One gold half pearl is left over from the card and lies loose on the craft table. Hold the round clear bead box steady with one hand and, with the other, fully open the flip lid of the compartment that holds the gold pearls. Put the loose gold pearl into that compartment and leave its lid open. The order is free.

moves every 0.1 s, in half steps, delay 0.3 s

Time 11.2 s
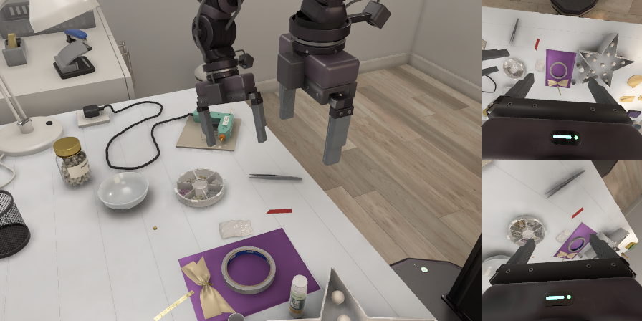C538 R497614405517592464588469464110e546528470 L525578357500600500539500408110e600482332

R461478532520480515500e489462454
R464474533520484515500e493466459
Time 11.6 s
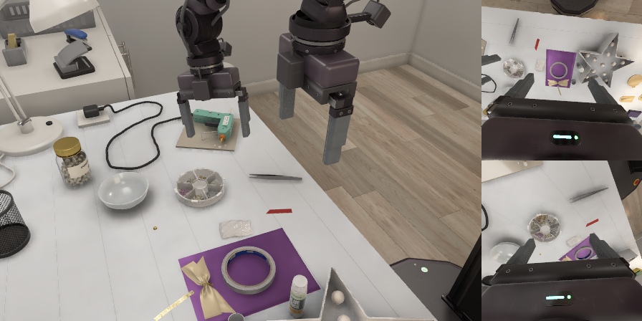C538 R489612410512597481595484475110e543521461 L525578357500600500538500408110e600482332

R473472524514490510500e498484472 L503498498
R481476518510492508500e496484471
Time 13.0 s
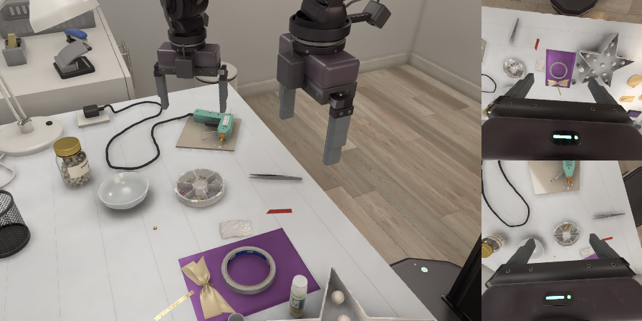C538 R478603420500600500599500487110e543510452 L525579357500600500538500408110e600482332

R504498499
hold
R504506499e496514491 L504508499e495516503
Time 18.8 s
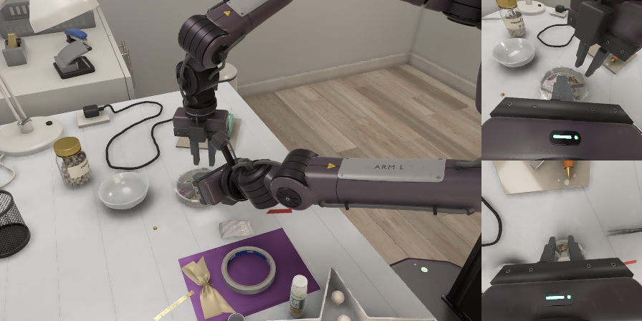C538 R481639420500600500599500487024e541542456 L479637403441549564574500568000e586576329

L510528493
L510536490
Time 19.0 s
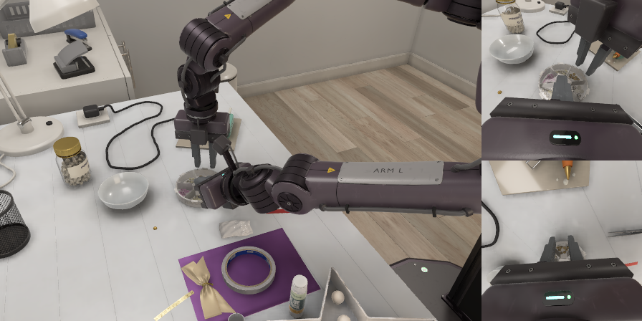C538 R481641420500600500599500488024e541542456 L479638403441548565574501567000e587577330

L510542490
L509542491495498493500
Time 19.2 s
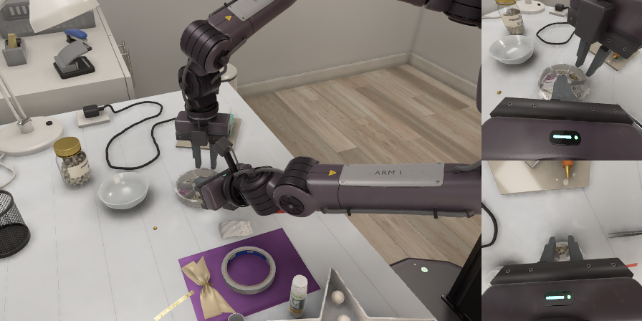C538 R482641420500600500599500488024e541543456 L479638403440546565574501567000e587578330

hold
hold
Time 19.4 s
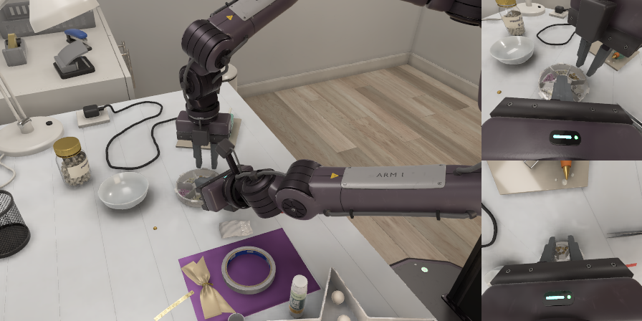C538 R482641420500600500599500488024e541543455 L479638403439545566574501567000e587579331

hold
hold
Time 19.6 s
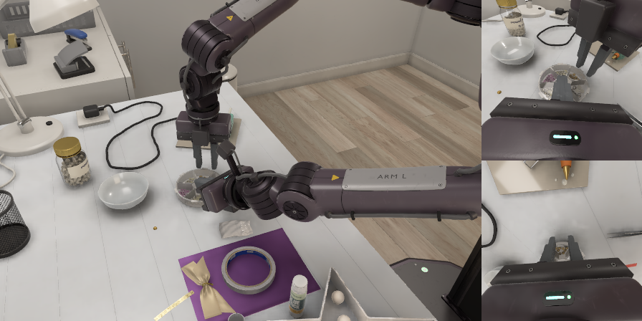C538 R482641420500600500599500488024e541543455 L479638403439544566574501568000e587579331

hold
R497500500
R496500498
hold
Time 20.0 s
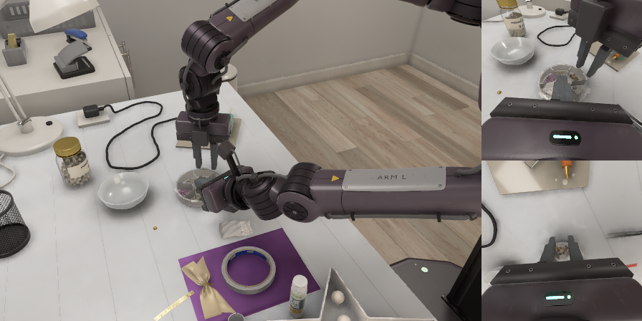C538 R482641420500600500599500488024e541543455 L479638403439544566574501568000e587579331

hold
hold
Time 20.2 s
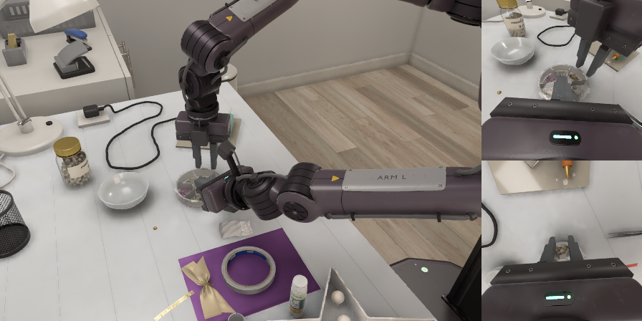C538 R482641420500600500599500488024e541543455 L479638403439544566574501568000e587579331

R498500497
R497500495500500500476
R498500494
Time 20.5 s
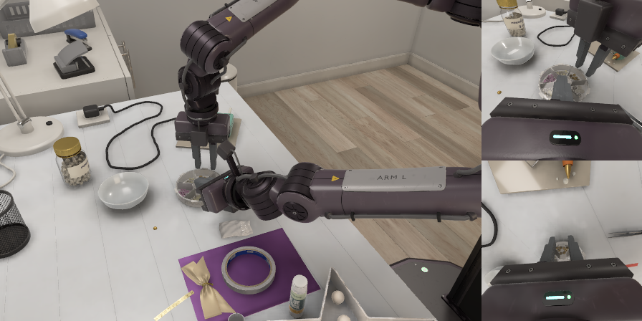C538 R482641420500600500599500488024e541543454 L479638403439544566574501568000e587579331

hold
hold
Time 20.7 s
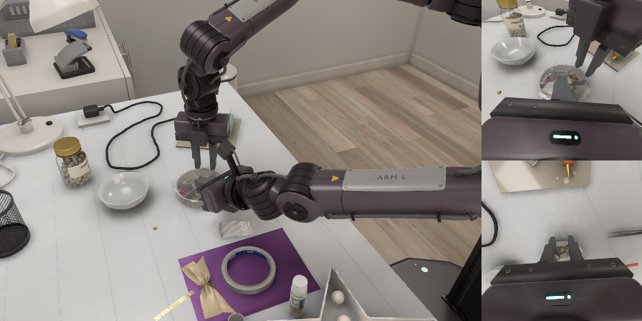C538 R481641419500600500599500488024e541543454 L479638403439544566574501568000e587579331

hold
R499500498
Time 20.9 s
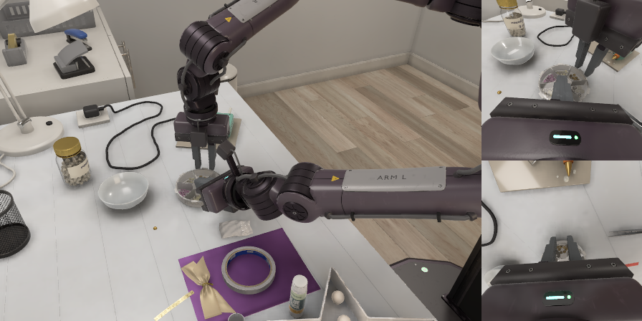C538 R481641419500600500599500488014e541543454 L479638403439544566574501568000e587579331

hold
R499498498
R499496498
R499492498
R499490498
R499488498 L513544491
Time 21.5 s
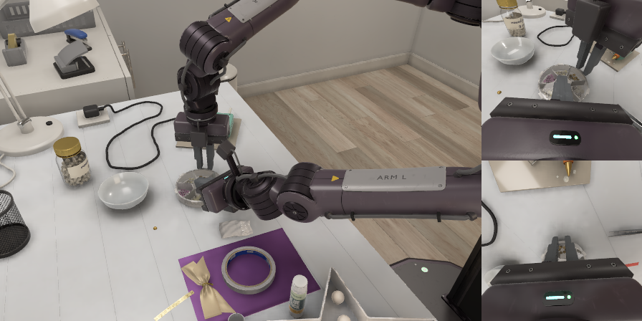C538 R481641419500600501599500488013e541543454 L479638403439544566573501568000e587579331

R499490498
R499496498
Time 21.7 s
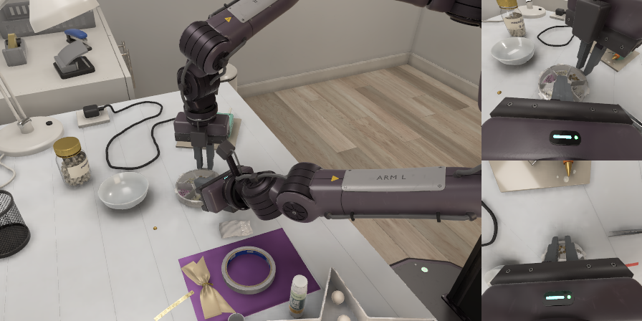C538 R481641419500600501599500488013e541543454 L479638403439544566573501568000e587579331

hold
R499498498
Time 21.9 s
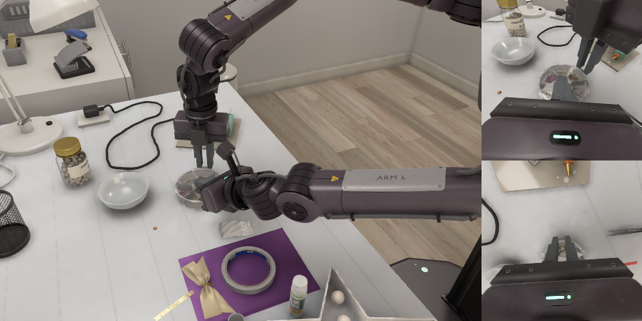C538 R481639419500600500599500488013e541542454 L479638403438544566573501568000e587579331

hold
hold
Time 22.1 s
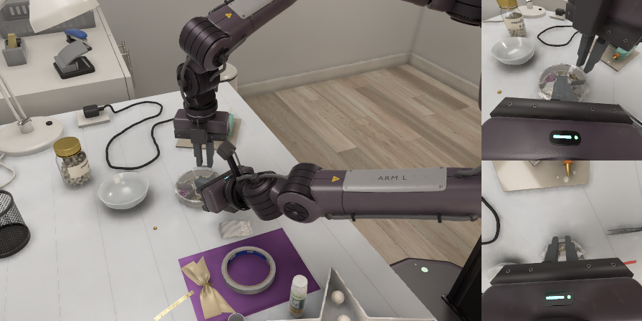C538 R481639419500600501599500488013e541542454 L479638403438543566573501568000e587579331

hold
R499492498499500498506 L511540492
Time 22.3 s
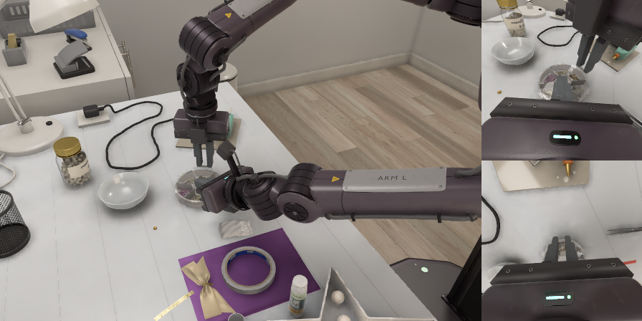C538 R481639419500600501599500488013e541542454 L479638403438543566573501568000e587579331

R499484496 L510538493
R498478490 L509534491
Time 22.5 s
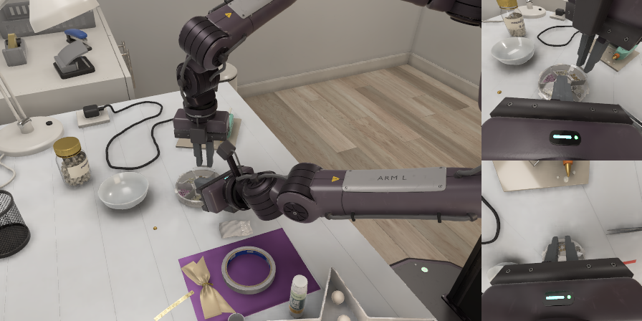C538 R481639419500600501599500488013e541542454 L479638403438543566573501568000e587579331

R497476485 L510530493
R497476482 L508526494
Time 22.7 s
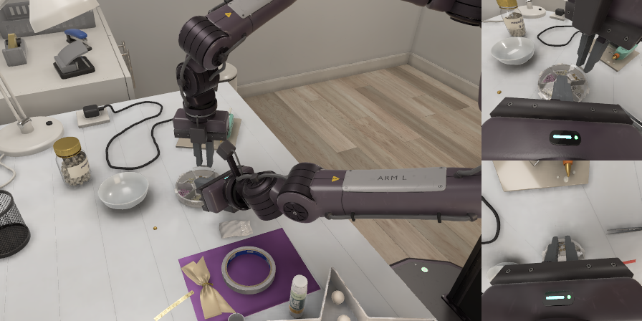C538 R481638419501600500599499488013e541542453 L479638403439544566573501568000e587579330

R497482482500500503510 L509524496
R499490488500500503504 L509522496
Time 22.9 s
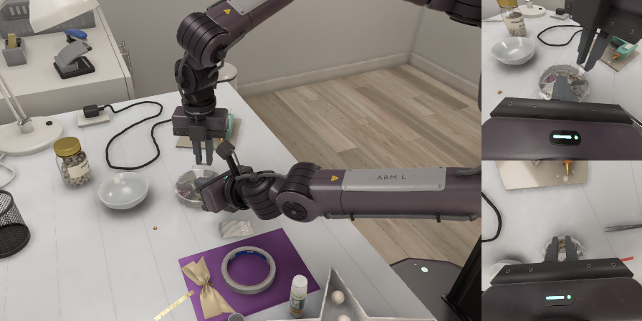C538 R481635418501600501599499488013e541541452 L479638403439544565573501568000e587579330

hold
hold
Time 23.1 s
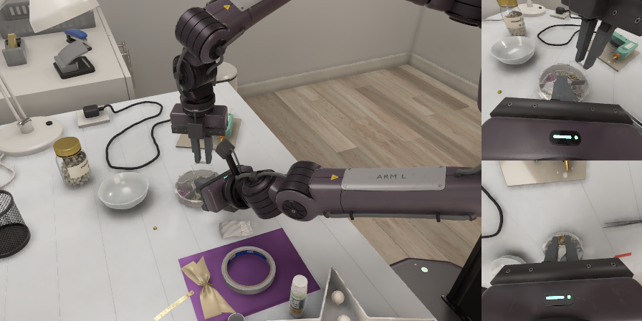C538 R481634416501600500599499488013e541540452 L479638403439545565573501568000e587579330

hold
hold
